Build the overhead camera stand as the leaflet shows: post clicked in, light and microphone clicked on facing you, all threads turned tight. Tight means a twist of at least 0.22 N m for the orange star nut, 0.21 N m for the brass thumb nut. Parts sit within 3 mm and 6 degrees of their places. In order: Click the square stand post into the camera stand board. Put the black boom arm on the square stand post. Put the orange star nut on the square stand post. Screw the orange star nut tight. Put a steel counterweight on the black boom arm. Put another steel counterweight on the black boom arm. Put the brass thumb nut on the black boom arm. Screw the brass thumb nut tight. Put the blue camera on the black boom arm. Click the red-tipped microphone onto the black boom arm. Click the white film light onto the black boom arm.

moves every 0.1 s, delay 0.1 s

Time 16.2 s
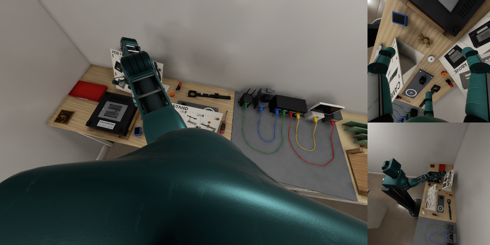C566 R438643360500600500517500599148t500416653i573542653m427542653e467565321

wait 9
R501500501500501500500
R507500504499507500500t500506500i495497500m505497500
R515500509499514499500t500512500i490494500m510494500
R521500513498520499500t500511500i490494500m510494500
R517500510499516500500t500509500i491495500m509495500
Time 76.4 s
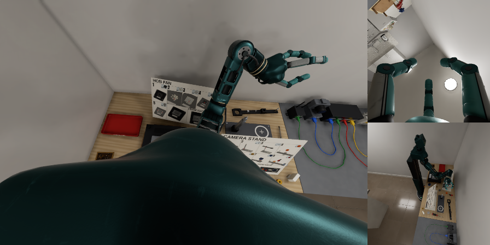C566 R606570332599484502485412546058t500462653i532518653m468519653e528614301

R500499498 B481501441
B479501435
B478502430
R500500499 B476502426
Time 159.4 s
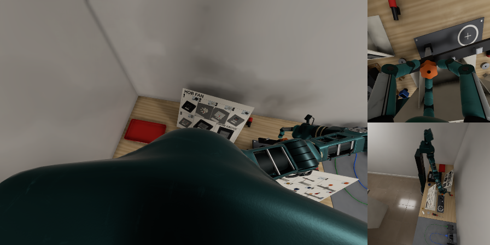C566 R635653289501600500555499417044t500469653i526515652m473515653e580589260

R500500500500504500500t500517493i480489491m521488490
R500500500500509500500t500501500i499499500m502499500
R500500500500524500500t500505499i495497498m506496498
R500500500500540500500t500508497i490494496m511494495
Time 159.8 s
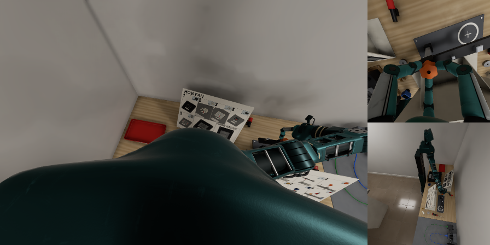C566 R635653289501600500549499413034t500474651i522513651m478513652e579591260

R500500500500550500500t500512495i488493494m514492493
R500500500500554500500t500510496i489493495m513492494
R500500500500555500500t500510496
R499500500501555499500
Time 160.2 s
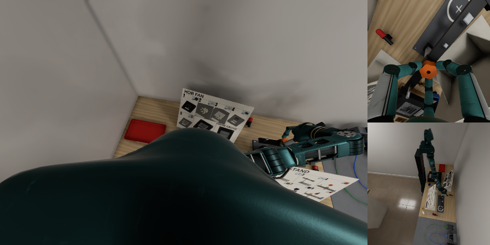C566 R635653289500600499486499401033t500475652i521512651m478513652e570607258

R499500500500555499500
R500500501500553500500
R500500501500537500500
R500500501500517499500t500509497i490494496m512493495
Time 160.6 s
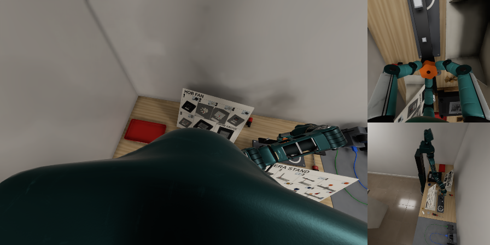C566 R635653289499600500421499439033t500475652i521512651m478513652e561616261

hold
R500500500500500500500
Rt500507497i492495497m510494496
Rt500503499i496498499m504497499
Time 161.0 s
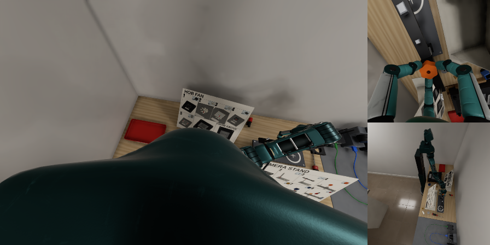C566 R635653289500600500412500452034t500475652i522512651m478513652e560617262

R500500500500498500500t500499500i501500500m499500500
R500500500500492500500t500499500
R500500500500485500500t500498500i501501500m499501500
R500500500500471501500t500498500i502501500m498501500
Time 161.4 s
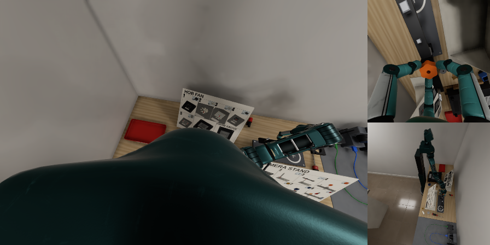C566 R635653289500600500416500445037t500473652i523513652m477513652e560617261

R500500500500458501500
R500500500500450500500
R501500500500448500500t500499500m499501500
R501499500500448500500t500498500i501501500
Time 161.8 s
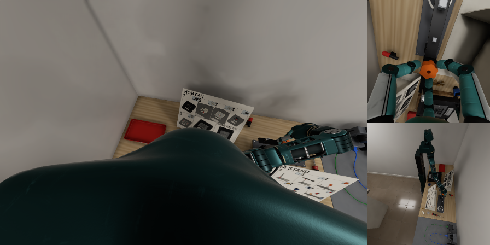C566 R635653289500600499462499408041t500471652i525514652m475514652e565613259

R501499500501448500500m499501500
R500499500501454501500i502501500
R500499500500461501500
R500499500500466500500
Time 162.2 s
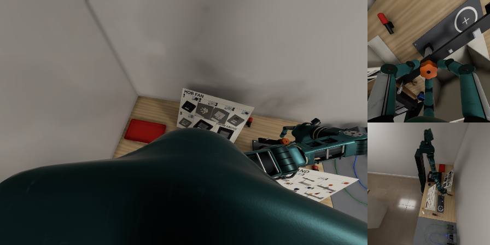C566 R635653289500600499530500405044t500469652i526515652m474515652e575599259

R499500500500476500500
R499500500500489500500i500500501m499500500
hold
hold
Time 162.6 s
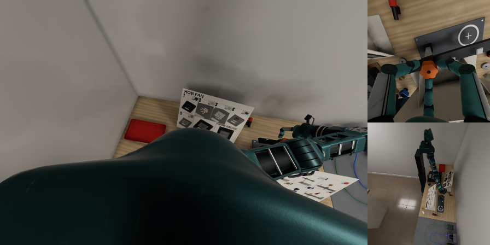C566 R635653289500600499555499417045t500469652i527515652m474515652e581587261

R500499500500501500500t500503500i497498500m503498500
R500500500500502500500t500503499i495497498m505497499
R500500500500504500500t500515495i481489491m519489492
R500500500500508500500t500502500i498499500m502499500
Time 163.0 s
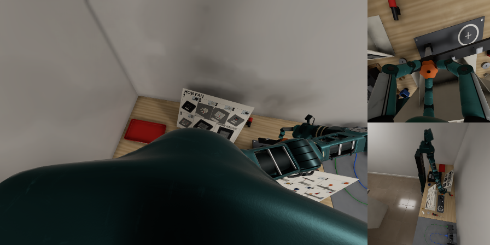C566 R635653289500600499554499416038t500472652i523513652m477513652e581587261

R500500500500521500500t500509497i487493495m513493495
R500499500500534500500t500519491i475486486m525486486
R499500500500544500500t500522489i473484483m528484482
R500500500500550499500t500519492i477487487m524486486
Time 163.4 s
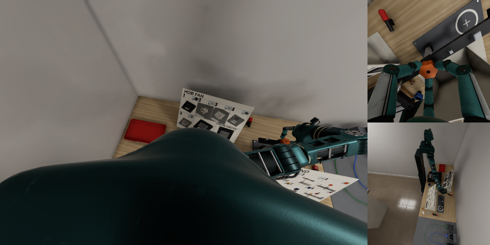C566 R635653289499600499521499402033t500475651i521512651m479512651e576598259

R499499500500553499500t500516493i479488489m521488488
R499499500500555499500t500515494i481489490m520488489
R500499500500555499500t500514494m519489490
R500499500500555499500i482490491m518489491
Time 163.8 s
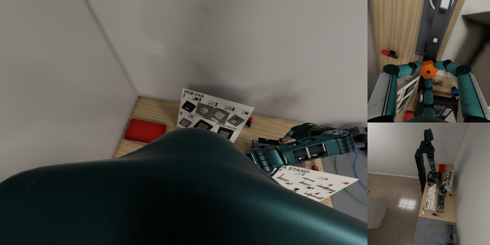C566 R635653289500600499448499415033t500475651i521512651m479512651e565612258

R500499500501545499500t500513495i483490491m517490491
R500499501501525499500
R500499501500508500500i484491492
Rt500512495m516490492
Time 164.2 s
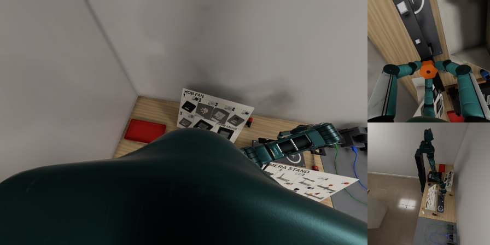C566 R635653289500600501412501452033t500475651i521512651m479512651e560617261

Rm516491492
Rt500506497i491495496m509495496
Rt500501500i499499500m501499500
R500499500500495500500t500499500i501500500m499500500
R500500500500488500500t500499500i501501500m499501500
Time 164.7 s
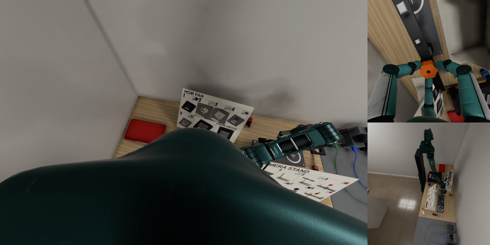C566 R635653289500600500413500451035t500473652i522513652m477513652e560617262

R500500500500477500500t500498500i501501500m499501500
R500500500500463500500
R500500499500453500500
R501500500500448500500i500500499
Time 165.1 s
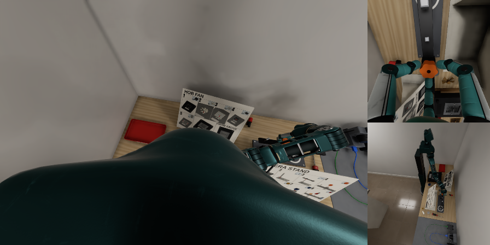C566 R635653289500600500439500421039t500471652i524514652m476514652e562615260

R501500500500448500500
R501500500500448500500i501501500m499501500
R501500500500451500500
R500499501501457500500t500499500i502501501m498501500
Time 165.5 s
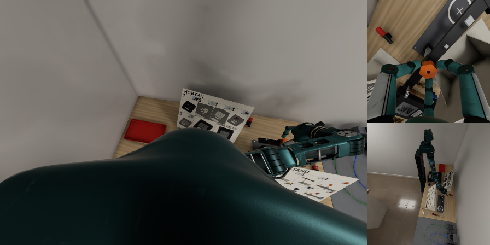C566 R635653289501600499509499400040t500471652i524514651m475514652e571605258

R500499501500463501500
R500499500500472500500
R500499500500485500500t500499500
Ri501501500
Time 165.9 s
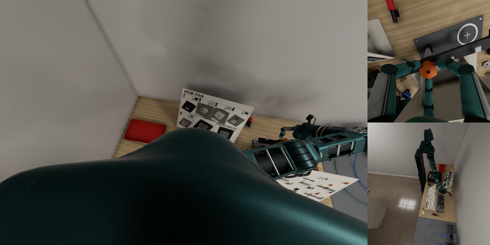C566 R635653289501600500554500416043t500470652i526515652m474515652e580589260

Rm499500500
R499500500500500500500t500499500
Rt500499500
Rt500499500
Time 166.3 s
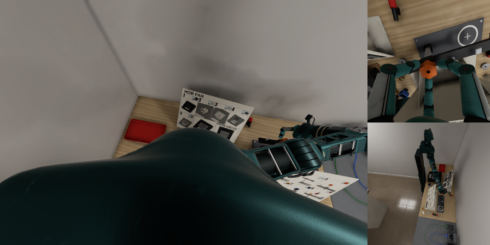C566 R635653289501600500555500417045t500469652i527515652m473515652e581587260

Rt500503500i496498500m504498500
R500500500500501500500t500503500
R500500500500503500500t500503500
R500500500500505500500t500501500i497499499m503498499
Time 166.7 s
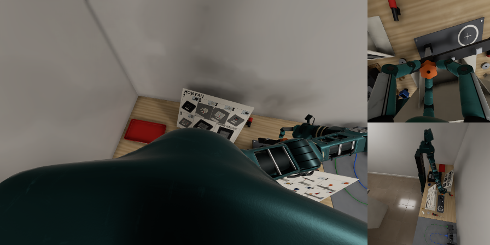C566 R635653289500600500554500416039t500472652i524514652m476514652e580588260

R500500500500513500500t500510497i486492494m514492494
R500500500500527500500t500519492i476486486m526485486
R500500500500539500500t500521490i474485484m528484483
R499500500500548500500t500515493i481489489m522487488
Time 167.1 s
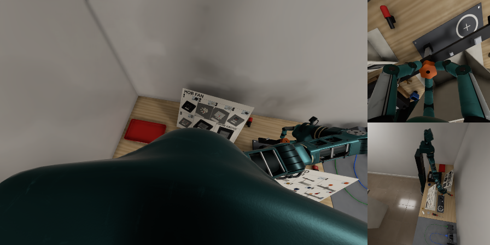C566 R635653289500600500529500404033t500474651i520512651m478513652e577595259

R499500500500552500500t500510496i487493494m515491493
R499500501500554500500t500511496i486492493m517490492
R499500501500555500500t500513495i483491492m519489490
R500500501500556499500t500515494i481489490m521488489
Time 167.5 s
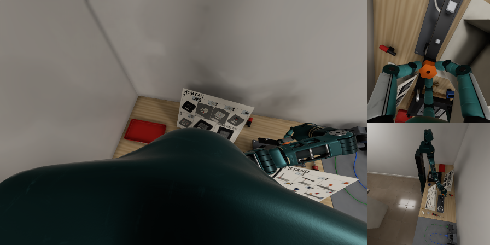C566 R635653289499600500457499410033t500474651i520512651m478513652e567610258

R500500501500553499500t500514494i482490491
R500500501500535499500m520488489
R501500501500515500500t500513494i483490491m519489490
R501500501
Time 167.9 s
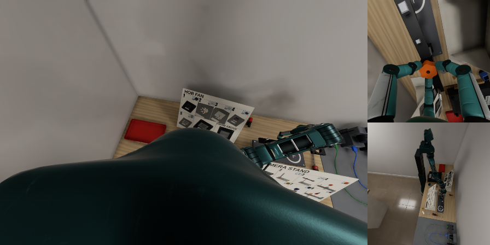C566 R635653289500600501413501451033t500474651i520512651m478513652e560617261

hold
Rt500510496i487492494m515491493
R501500501499499500500t500504499i495497498m506496498
R501500501499497500500t500499500i501500500m499500500
R501500501500491500500t500499500
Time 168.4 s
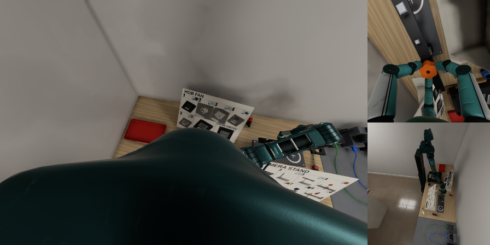C566 R635653289500600501412500452034t500474651i521512651m478513652e560617262

R500500501500483500500t500498500i501501500m499501500
R500501501499469500500
R500501500499457500500
R501500500500450500500
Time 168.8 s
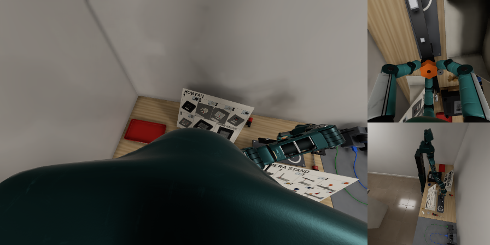C566 R635653289500600500427500432039t500472651i524514652m476514652e562616260

R501500500500448501500t500501499i499499499
R500500500500447501500t500501500
R500499500501448500500
R500499501501454500500
